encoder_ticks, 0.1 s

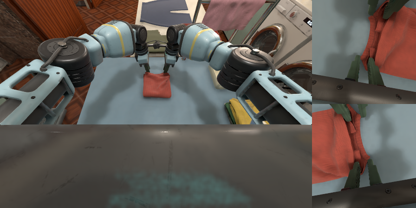R joints 103 3 -89 38 92 -78 -57, 643 -58 841, -4 17 -99, 100 1 -4, 18. L joints 108 1 -106 35 109 -71 -59, 648 49 840, -2 -17 -98, -100 0 2, 18. Torso joints 428. Base. Head 0 63. Camera 165 0 1317, 45 0 -89, 0 -100 0
3219,2088,1034,2481,3096,1166,1400,18,3275,2056,845,2446,3285,1239,1382,18,428,0,0,2048,2048,2766

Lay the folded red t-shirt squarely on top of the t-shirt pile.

3226,2118,1019,2547,3078,1210,1436,18,3289,2090,836,2522,3256,1291,1422,18,428,0,0,2048,2048,2765
